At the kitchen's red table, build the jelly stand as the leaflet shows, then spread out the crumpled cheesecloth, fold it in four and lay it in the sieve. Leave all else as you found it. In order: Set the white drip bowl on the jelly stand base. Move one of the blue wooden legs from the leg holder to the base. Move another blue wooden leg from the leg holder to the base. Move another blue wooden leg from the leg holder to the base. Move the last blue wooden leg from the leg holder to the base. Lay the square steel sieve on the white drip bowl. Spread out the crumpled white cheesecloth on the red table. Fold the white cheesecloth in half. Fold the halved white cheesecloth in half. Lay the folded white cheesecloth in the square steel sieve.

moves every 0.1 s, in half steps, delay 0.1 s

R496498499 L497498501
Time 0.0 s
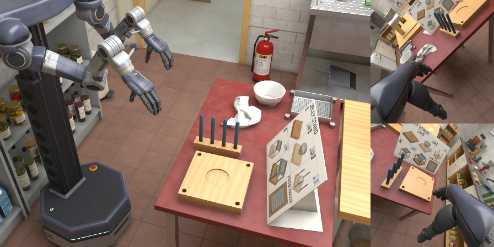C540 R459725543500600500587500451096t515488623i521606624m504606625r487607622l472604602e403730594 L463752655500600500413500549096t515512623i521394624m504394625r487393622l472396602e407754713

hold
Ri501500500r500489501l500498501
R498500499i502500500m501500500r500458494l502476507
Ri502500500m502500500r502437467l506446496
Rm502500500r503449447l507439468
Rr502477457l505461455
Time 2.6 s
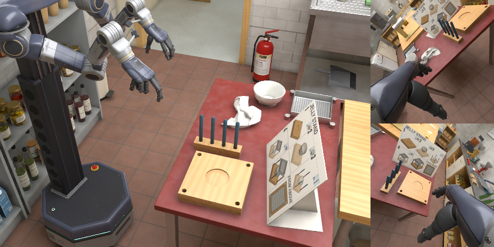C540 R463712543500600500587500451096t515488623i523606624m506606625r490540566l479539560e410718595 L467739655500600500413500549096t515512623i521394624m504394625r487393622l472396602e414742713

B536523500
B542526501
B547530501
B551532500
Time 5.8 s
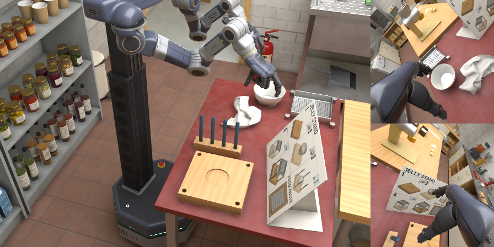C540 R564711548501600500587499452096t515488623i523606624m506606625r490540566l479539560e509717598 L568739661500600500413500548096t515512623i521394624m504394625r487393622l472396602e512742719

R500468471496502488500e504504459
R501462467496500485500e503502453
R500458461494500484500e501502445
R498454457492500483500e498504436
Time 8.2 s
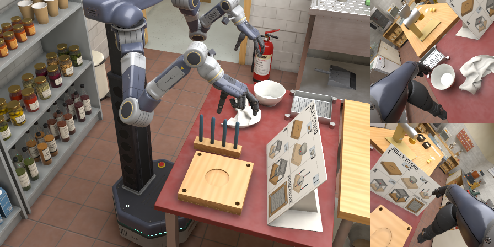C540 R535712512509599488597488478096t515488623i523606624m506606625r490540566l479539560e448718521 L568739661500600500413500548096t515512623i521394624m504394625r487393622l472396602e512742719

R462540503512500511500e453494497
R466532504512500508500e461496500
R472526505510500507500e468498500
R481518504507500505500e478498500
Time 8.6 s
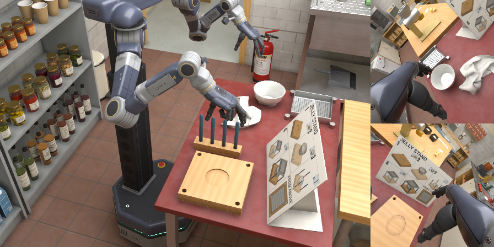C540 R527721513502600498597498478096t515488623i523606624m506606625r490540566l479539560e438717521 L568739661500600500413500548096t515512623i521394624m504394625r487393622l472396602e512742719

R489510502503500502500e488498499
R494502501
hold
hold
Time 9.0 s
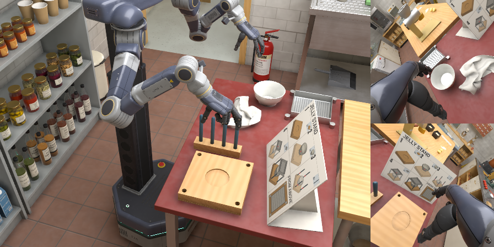C540 R525723513500600500597500478096t515488623i523606624m506606625r490540566l479539560e436717521 L568739661500600500413500548096t515512623i521394624m504394625r487393622l472396602e512742719

hold
hold
hold
R495498504
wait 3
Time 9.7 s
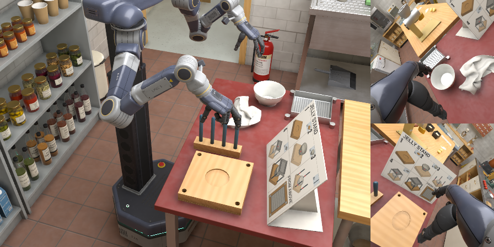C540 R525723514500600500597500478096t515488623i523606624m506606625r490540566l479539560e436717521 L568739661500600500413500548096t515512623i521394624m504394625r487393622l472396602e512742719

R488502492500498500500t500506501i500490501m500493500 L503512507496506495500t500494501i500506501m500507500r500507500l500505503
R476504481500496500500t500512501i500485501m500488500 L508524510491512492500t500489501i500512501m500512500r500512500l500509505
R468506476500494500500t500512501i501486500m500488500 L509528511490512490500t500488501i500513501m500512500r500512500l500509504e427536455
R466506475500494500500t500513500i501489500m500488500 L512522511492512487500t500487500i500512500m500512500r500512500l501510504e436542423
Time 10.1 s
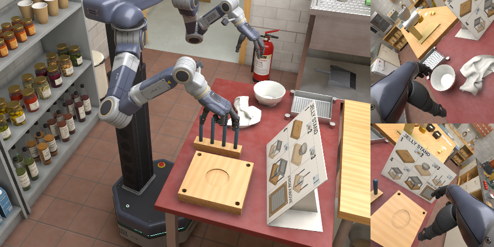C540 R522723511500600500598500480084t515497624i523593625m506597625r490540566l479539560e433718522 L569743662504600496416505553085t515504624i521404626m504403625r488402622l472402606e501747714

R469506474500494500500t500512500i500488500m500488500 L515520510490512486500t500488500i500511500m500512500r500512500l501508503e452552368
R463510465500492500500t500513500i500487500m500488500 L512530511489514488500t500488500i500511500m500512500r500512500l500511502e462546336
R446514451500490500500t500513500i500488500m500488500 L513546513487518487500t500489500i500510500m500511500r500511500l500507501e469526350
R431516441500488500500t500511500i500495500m500488500 L516550516487520484500i500503500m500501500r500505500l500506500e478508393
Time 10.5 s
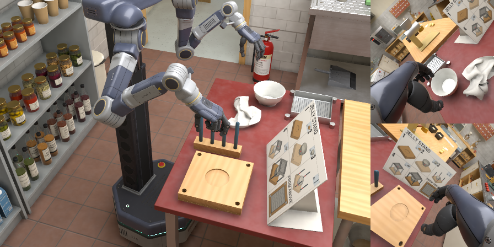C540 R514726503500600500599500486054t515511624i524578625m506583625r490540566l479539560e427719524 L573749664512598486422518560056t515489624i521418626m504417625r488417622l473415610e492756683

R425516439500486500500t500508500i500496500m500495500 L516550518486522481500t500501500i500502500m500502500l500500499
R427516440500484500500t500502500m500496500 L519552522485522480500t500499500i500502500m500502500r500502500l500504500
R430516440500484500500t500498500i500499500m500499500 L520558524485520480500t501488498i500509499m500506499l500503500
R430516440499486502500t500503499i500497499m500496499r500500499l500500499e477484499 L519564518487518484500t500498500i500501500m500501500
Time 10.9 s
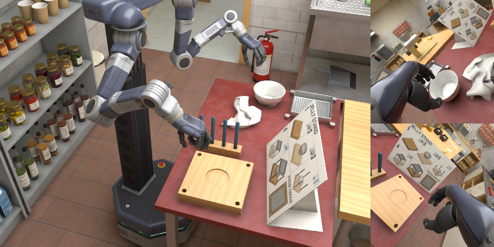C540 R498730489500600500600500497039t515520624i524573625m506574625r490540566l479539560e420720527 L577760667522593472437536569048t515485624i521422626m504421625r488422622l472419609e490755673

R429516437499486502500t500502500i500499500m500499500e479478495 L514566512489514488500t500501500i500499500m500501500
R431514441500486500500t500504500i500498500m500498500 L509558508494510491500
R440512449498488499500t500500501i500501500m500501500l501500500 L503544507498504496500t500502500
R452510460497490501500i500501500r500500501 L499528504
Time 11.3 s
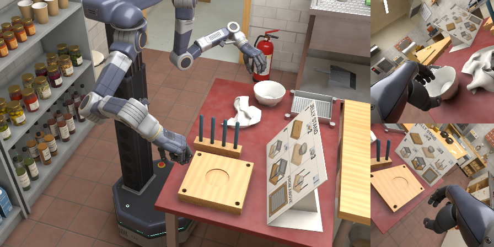C540 R483733476500600501600500507034t515522624i524571625m506572625r490540566l478539559e417715526 L580774669527589464447545571045t515483624i521423625m504423625r488423622l472421609e490755673

R466506472499494502500t500499500 L499512502500500500500e495500504
R480502484500496500500
R491500496
hold
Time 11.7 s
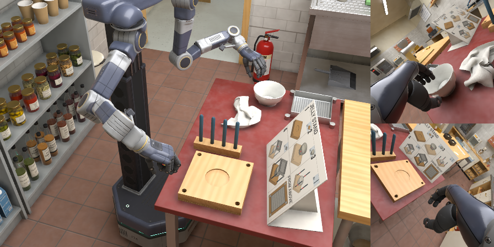C540 R476735470501600500599499512036t515521624i524572625m506573625r490540566l479539559e417713524 L580776668527589463447545572045t515483624i521423625m504423625r488423622l472421609e490755674

hold
hold
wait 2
R501498506 L499500504
L498498506
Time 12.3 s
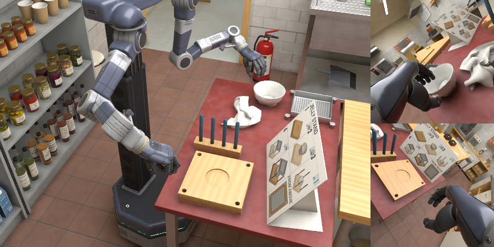C540 R476735470500600500599500512036t515521624i524572625m506573625r490540566l479539559e417714524 L580776669527589464447545571045t515483624i521423625m504423625r488423622l472421609e490755674

hold
hold
L499500502
L500502500t500497500i500504500m500503500r500503500l500503500
L503514495t500495500i500505500m500505500r500505500l500504500
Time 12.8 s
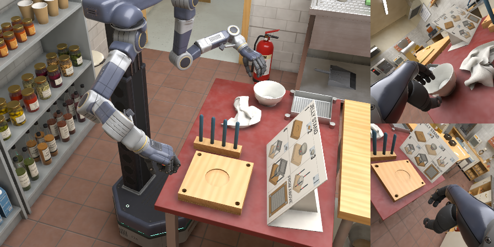C540 R477735470500600500599500512036t515521624i524572625m506573625r490540566l479539559e417714525 L580776669527589464447545571044t515483624i521424625m504424625r488423622l472421609e490755674

L508530491i500505500m500505500r500505500l500504500
L513544485t500496500i500505500m500505500r500505500l500504500
L517552482t500496500i500505500m500505500r500505500l500505500
L514546483i500505500m500505500r500505500
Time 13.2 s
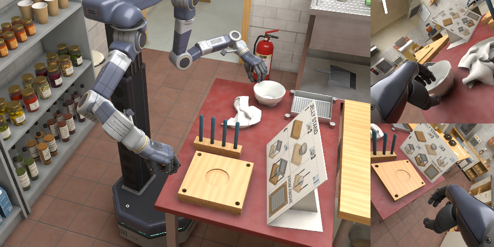C540 R477735470500600500599500512036t515521624i524572625m506573625r490540566l479539559e417714525 L583785665527589464447545571032t515478624i521431625m504431625r488430622l472427609e490755674

L511536488t500496500i500505500m500505500r500505500l500505500
L506520495t500496500i500505500m500505500r500505500l500505500
Lt500496500i500505500m500505500r500505500l500501500
Lt500496500i500506500m500505500r500505500l500499500
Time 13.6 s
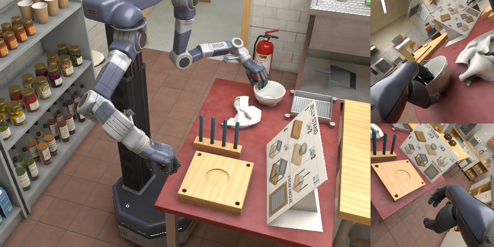C540 R477735470500600500599500512036t515521624i524572625m506573625r490540566l479539559e417714525 L585790663527589464447545572021t516473624i521437626m504437625r488436622l473431609e490756675

Lt499496500i500506500m500505500r500505500
Lt499496500i500506500m500505500r500505500
Lt500496500i500506500m500505500r500505500
Lt500496500i500506500m500505500r500505500
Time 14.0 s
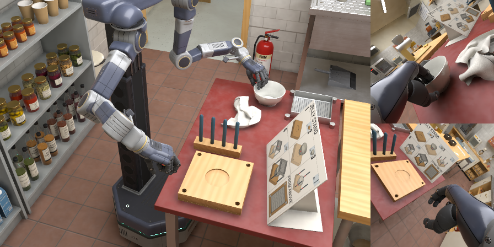C540 R477735470500600500599500512036t515521624i524572625m506573625r490540566l479539559e417714525 L585790663527589464447545572011t515469624i521443626m504442625r488442622l473430609e490756675

Lt500496500i500503500m500505500r500506500
Lt500496500i500501499m500500499r500500499
Lt500496500
Lt500495500m500498500
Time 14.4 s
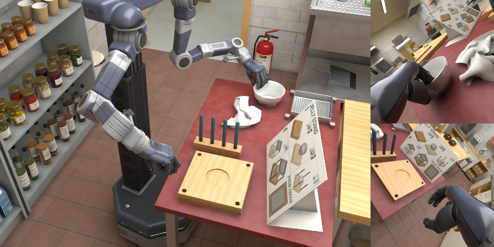C540 R477735470500600500599500512036t515521624i524572625m506573625r490540566l479539559e417714525 L585790663527589464447545572003t515463624i521446625m504445625r488444621l472430609e490756675

Lt500495500r500499500
Lt500495500
R499498502 L499498502t501491497i499506498m500502499l500501500
L496486499497498493500t502480491i499512495m500506497r500502499
L491470496496496488500t504470484i499518492m500508496r500504499l500502500
L489450498495496487500t504472485
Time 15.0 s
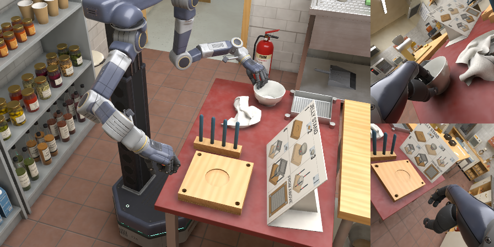C540 R477735470500600500599500512036t515521624i524572625m506573625r490540566l479539559e417714524 L584788663530588463447548570000t515459624i521446625m504445625r487443621l472430609e488755671

L491438496496496488500t503472485i497519491m501508496l500502500
L496444499496498492500m501507497r501504499l499503500
L497458501
L499476504498500499500t502472486l500503499
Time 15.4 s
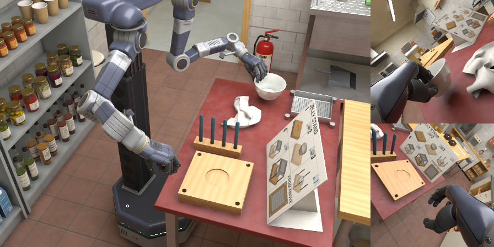C540 R477735470500600500599500512036t515521624i524572625m506573625r490540566l479539559e417714524 L583777662537585462449553568000t516458623i520446625m504446625r488445621l472433610e487755669

hold
hold
L499498502
L499496502
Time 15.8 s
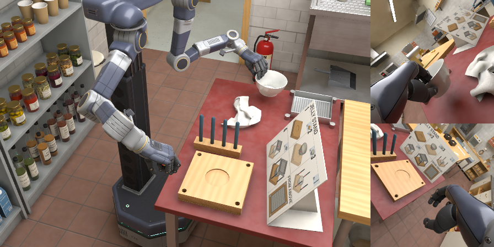C540 R477735470500600500599500512036t515521624i524572625m506573625r490540566l479539559e417714524 L583775662537585462449553568000t515458623i520446625m504446625r488446621l472435609e487755669

L502484494498506499500
L507470486498512499500
L512452475498518499500
L515436467499522497500
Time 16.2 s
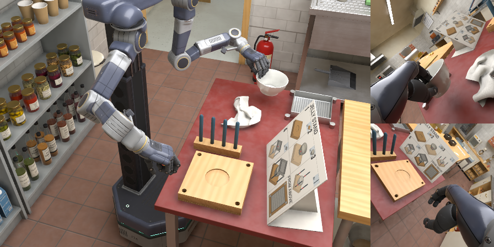C540 R477735470500600500599500512036t515521624i524572625m506573625r490540566l479539559e417714524 L585769658533585459455553572000t515458623i520446625m504446625r488446621l472435609e490756675

L518422456499528497500
L518414449498530499500
L512416440498528499500
L502424433497524498500
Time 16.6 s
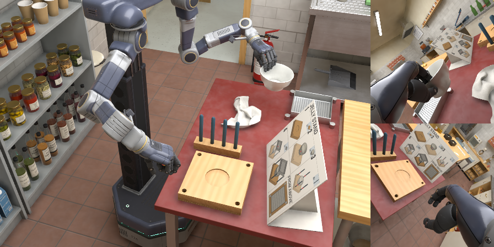C540 R477735470500600500599500512036t515521624i524572625m506573625r490540566l479539559e417714524 L588754648525585454470552580000t515458623i520446625m504446625r488446621l473435609e499755688

L484434424497516498500
L470446416497508498500
L455464414498500499500
L447478415498494499500
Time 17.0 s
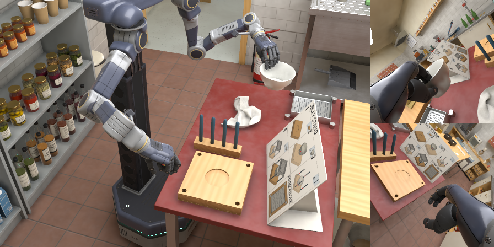C540 R477735470500600500599500512036t515521624i524572625m506573625r490540566l479539559e417714525 L583740628521585452478552582000t515458623i520446625m504446625r488446621l473435609e508753692

L438488417498488499500
L436494420497486498500
L434498419497484498500
L434498419498484499500
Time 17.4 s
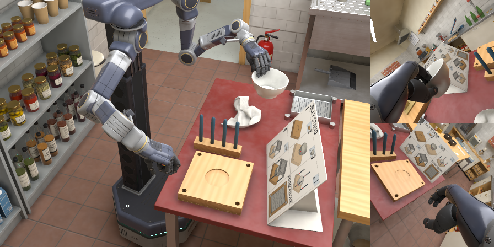C540 R477735470500600500599500512036t515521624i524572625m506573625r490540566l479539559e417714525 L569739609526585454470553579000t515458623i520446625m504446625r488446621l473435609e496756683

L434496419498484499500
L436496420498486499500
L436498420498486499500
L436498420498488499500
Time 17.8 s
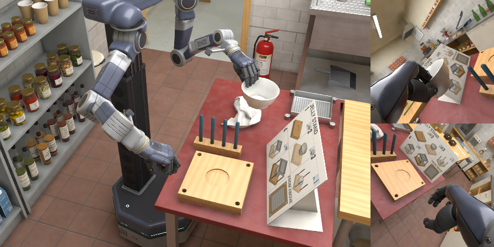C540 R477735470500600500599500512036t515521624i524572625m506573625r490540566l479539559e417714524 L557739592530585457462552576000t515458623i520446625m504446625r488446621l473435609e492756682

L437498418498490499500
L440498418498490499500e628484479
L440496418497490498500t503473487i500520491m500506497r500503499e619474446
L439494415496490499500e590470418
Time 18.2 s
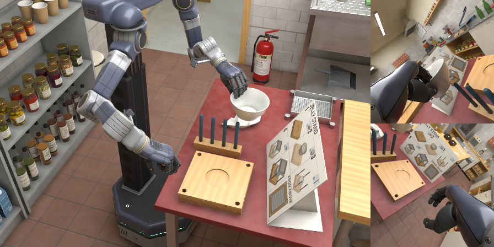C540 R477735470500600500599500512036t515521624i524572625m506573625r490540566l479539559e417714524 L542740571534585460456552573000t515458623i520446625m504446625r488446621l473435609e518753678

L437494416497492501500e564466403
L437496416498494499500
L438496417498496499500
L437498418497496501500
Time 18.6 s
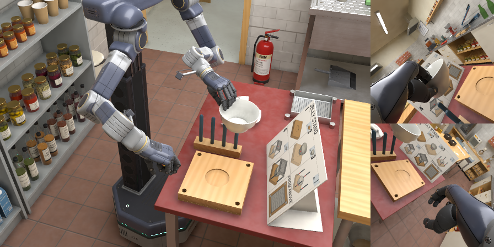C540 R477735470500600500599500512036t515521624i524572625m506573625r490540566l479539559e417714525 L529739552536585461452553570000t515459624i519446625m504447625r488447621l472435609e527745655

L439510419
L444526423498498499500e482464420
L453550434498498499500e477474441
L463572448498498499500e473486462
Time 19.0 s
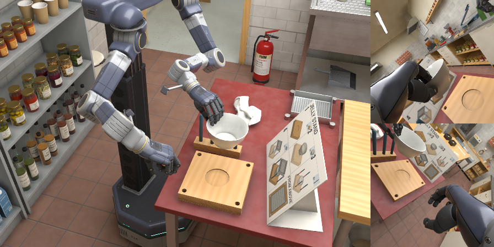C540 R477735470500600500599500512036t515521624i524572625m506573625r490540566l479539559e417714525 L517746534537585462450553568000t515459623i519446625m504447625r488447621l472435609e524737638

L474588463
L484596477
L491594489
L495584497
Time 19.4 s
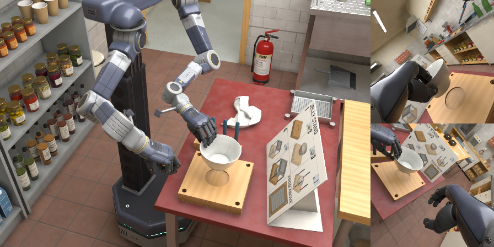C540 R477735470500600500599500512036t515521624i524572625m506573625r490540566l479539559e417714525 L513766527537585462449553568000t515459624i519446625m504447625r488447621l472435609e518738635

L499562502t502473487
L499542504
L499520504
L498506506
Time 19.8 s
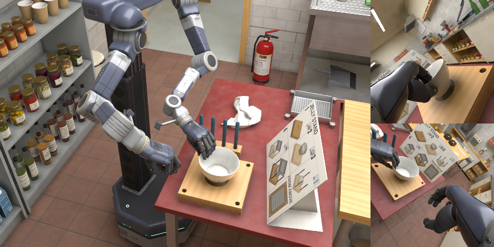C540 R477735470500600500599500512036t515521624i524572625m506573625r490540566l479539559e417714525 L513776527537585462449553568000t515459624i519446625m504447625r488447621l472435609e516739635

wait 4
L501496503
hold
hold
hold
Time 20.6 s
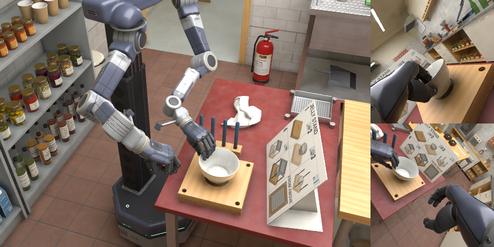C540 R477735470500600500599500512036t515521624i524572625m506573625r490540566l479539559e417714525 L513776527537585462449553568000t515459624i519446625m504447625r488447621l472435609e516739636

L496504502497500493500
L496512499495500489500
L496514499
L496512502498500496500
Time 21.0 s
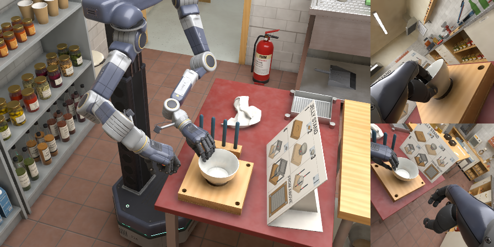C540 R477735470500600500599500512036t515521624i524572625m506573625r490540566l479539559e417714525 L512778526540583461452556568000t515459624i519446625m504447625r488447621l472435609e515739635

L498512503
L498512503t501474487i500521490m501505497
hold
hold
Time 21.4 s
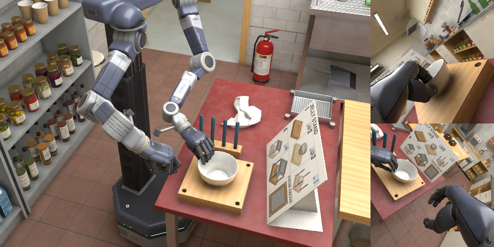C540 R477735470500600500599500512036t515521624i524572625m506573625r490540566l479539559e417714525 L512782526541582460452556567000t515459624i521446625m504446625r488447621l473435609e514739634

Li499519491m500505498
hold
L501498503500500500500t501480491i499514494m500504498
L501496503t501493498i502506498m500501499r500501500
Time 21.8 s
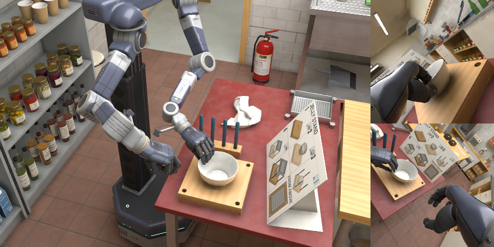C540 R477735470500600500599500512036t515521624i524572625m506573625r490540566l479539559e417714525 L512782526541582461452556568000t514459623i518446625m504446625r488447621l472435609e514739634

L499494504t501501500i502500500m501499500r500499500l500499500
L499492504t501502500i502498500m501498500r500498500l500497500
L497490505t500503500i501497500m500497500r500496500l500496500
L490480510t500503500i501496500m500496500r500495500l500495500
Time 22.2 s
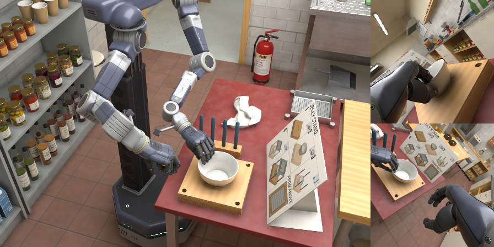C540 R477735470500600500599500512036t515521624i524572625m506573625r490540566l479539559e417714525 L512780526541582461452556568004t515463624i521444625m505444625r488444621l472432609e514739634

L485466519t500512500i500488500m500488500r500489500l500488501
L481444521t500513500i500487500m500488500l500489501e514500505
L482420519i500489499m500490500r500491500l500494500
L489402512t500505500i500495500r500494500l500501500
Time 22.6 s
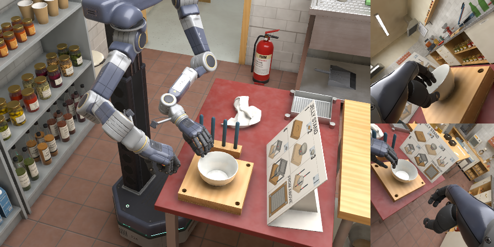C540 R477735470500600500599500512036t515521624i524572625m506573625r490540566l479539559e417714525 L508768530541582460452556567029t515475624i521430625m505432625r488433621l472421609e516739636

L499394509i500499500l500505500
L513396516502496501500l500506500
R501498506 L532408531502492504500r500499500l500504500
R512500518 L553440553503488507500e527502521
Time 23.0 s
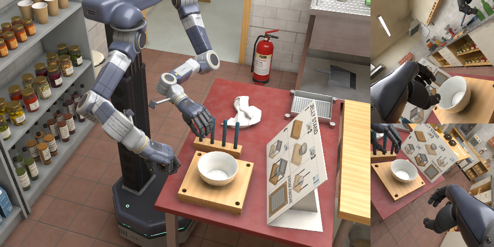C540 R477735470500600500599500512036t515521624i524572625m506573625r490540566l479539559e417714525 L511746533541583462449555567032t515477624i521429625m505430625r488430621l472427609e520737635

R522504535500496500500 L570476572502484508500e530516542
R537508552500494500500 L578494577503482509500
R550510568499492497500e504530515 L580502579505482511500
R560514579501492496500e506534519 L578504577503482509500
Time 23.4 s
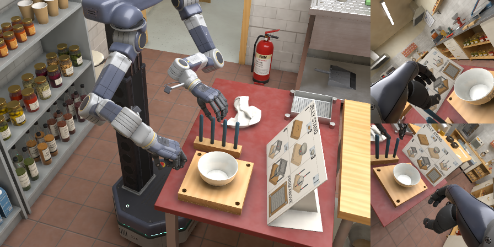C540 R485737480501600500599499516036t515521624i524572625m506573625r490540566l479539559e418719527 L528744549539587469438549561032t515477624i521429625m505430625r488429621l472427609e525742647

R563516584501492496500e514536519 L578504577504482508500
R565516586502490497500e519534518 L578504577504482508500
R567514587502490497500e523532516 L578508577503484509500
R567516587501490496500e526530515 L580512579503484509500
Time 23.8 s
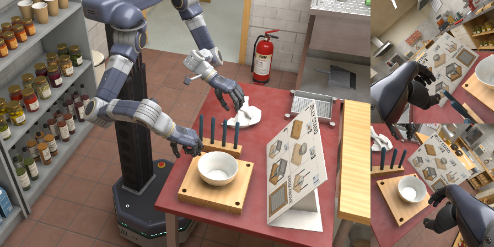C540 R500741498503600501597496522036t515521624i524572625m506573625r490540566l479539559e421727531 L545745566536590476427543553032t515477624i521429625m505430625r488429621l472427609e525748661

R566516588501490496500e527528514 L578514577504486508500
R566516588502490497500e529524510 L576516576503488507500
R565516586502490497500e532522510 L578520577502488504500
R565514586501490496500e535520509 L576524576502488504500
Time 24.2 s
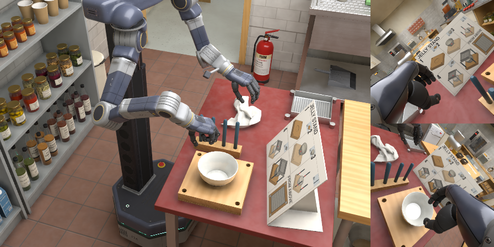C540 R514745517505600503595494530036t515521624i524572625m506573625r490540566l479539559e427732534 L563749583533593482420538547032t515477624i521429625m505430625r488429621l472427609e519752673

R567514587501490496500e536518508 L575526575501490506500
R567516587501490496500e540514505 L576528576501492506500
R567516587501490496500e543512505 L576528576502492504500
R566516588501490496500e545510504 L576528576502490504500
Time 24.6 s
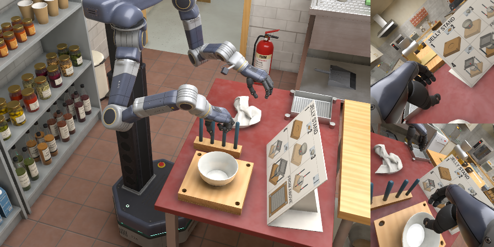C540 R530748536508600504592491537036t515521624i524572625m506573625r490540566l479539559e436735535 L579756599530594485416534542032t515477624i521429625m505430625r488429621l472427609e511754680

R565516586501492496500e547508503 L575528575502490504500
R558514578501492496500 L575528575502492504500
R550512568499492497500 L576528576502492504500
R539508553501494498500 L576528576502492504500
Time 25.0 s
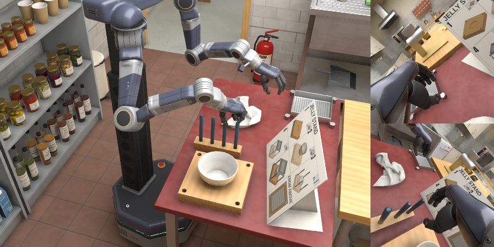C540 R543752553510599504590489543036t515521624i524572625m506573625r490540566l479539559e446737536 L596762616527595489412530537032t515477624i521429625m505430625r488429621l472427609e509754683

R527506535 L575528575502492504500
R512502518499498497500 L571536573501492503500
L566544570501492503500
L554552559
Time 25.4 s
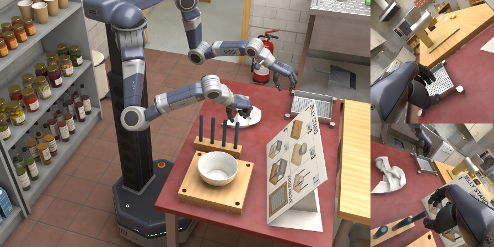C540 R547753558510599505589489545036t515521624i524572625m506573625r490540566l479539559e450737536 L613771632525596491409526532032t515477624i521429625m505430625r488429621l472427609e513753685

L543554547500496500500
L530548530
L516536518
L506518509
